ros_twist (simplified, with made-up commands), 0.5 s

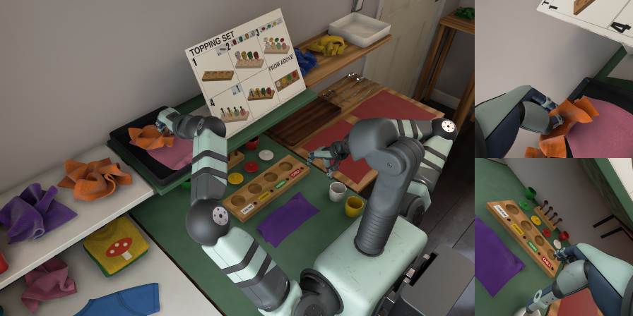R 400 -303 180, 0 0 -100, 100 -1 0, 81, tips 13 -11 103, 18 87 105, 3 90 106, -10 91 103. L 668 115 444, 49 0 -87, -87 1 -49, 0, tips 11 -31 104, 18 -40 105, 4 -41 106, -11 -38 103. Base. Camera -126 573 1165, 54 -49 -69, -68 -73 -1

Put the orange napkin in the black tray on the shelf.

right_twist: {linear: {x: 0.000, y: 0.000, z: 0.000}, angular: {x: 0.00, y: 0.00, z: 0.00}}
right_gripper: {position: 0.080}
right_thumb: {thumb_x: 0.000, thumb_y: 0.000, thumb_z: 0.000}
right_index: {index_x: 0.000, index_y: 0.000, index_z: 0.000}
right_middle: {middle_x: 0.000, middle_y: 0.000, middle_z: 0.000}
right_ring: {ring_x: 0.000, ring_y: 0.000, ring_z: 0.000}
left_twist: {linear: {x: -0.044, y: 0.001, z: -0.044}, angular: {x: 0.00, y: 0.26, z: 0.00}}
left_gripper: {position: 0.000}
left_thumb: {thumb_x: 0.000, thumb_y: 0.000, thumb_z: 0.000}
left_index: {index_x: 0.000, index_y: 0.000, index_z: 0.000}
left_middle: {middle_x: 0.000, middle_y: 0.000, middle_z: 0.000}
left_ring: {ring_x: 0.000, ring_y: 0.000, ring_z: 0.000}
cmd_vel: {linear: {x: 0.000, y: 0.000}, angular: {z: 0.000}}
